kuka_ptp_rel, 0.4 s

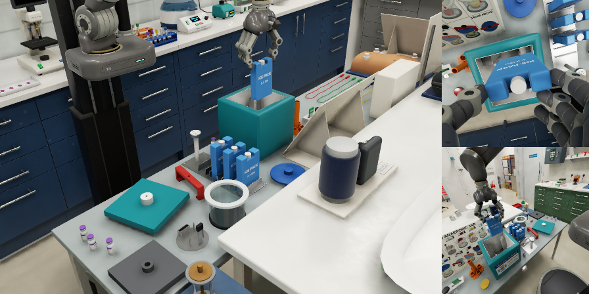R joints -21 34 32 92 -40 71 142, 474 410 383, 0 0 -100, -20 -98 0, 67, tips 0 -50 176, 30 54 179, 0 41 178, -30 41 178. Torso joints 918. Camera 1503 -563 868, -68 52 -52, 62 78 -4

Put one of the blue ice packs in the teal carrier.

PTP_REL {A1 -3.53, A2 4.01, A3 -1.29, A4 -4.81, A5 -1.48, A6 1.04, A7 1.21}
GRIP(52.5)
